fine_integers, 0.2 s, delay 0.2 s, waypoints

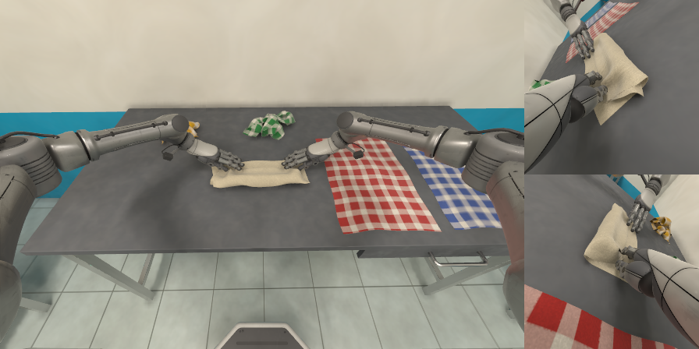R 686 -196 788, 0 2 -100, 8 100 2, 40, tips 30 104 101, 29 155 104, 4 166 110, -19 156 105. L 680 190 787, 0 -1 -100, -9 100 -1, 39, tips 30 -105 101, 29 -155 104, 4 -166 110, -19 -156 106. Base. Head 0 48. Camera 135 0 1387, 67 0 -75, 0 -100 0
68626,-19622,78799,1205,31375,254,3966,3041,10447,10110,2908,15513,10436,445,16551,11022,-1904,15614,10532,68004,19016,78737,-1413,31368,-208,3936,3046,-10474,10101,2907,-15459,10445,446,-16601,10981,-1890,-15635,10552,0,0,0,5,8375

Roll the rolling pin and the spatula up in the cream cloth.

68826,-20020,80615,1300,31338,75,3938,3006,10437,10060,2835,15421,10526,389,16319,11170,-1935,15663,10472,68187,19448,80576,-1485,31379,-31,3827,3007,-10441,10062,2860,-15398,10498,347,-16201,11481,-1868,-15574,10567,28,-1,0,-14,8368
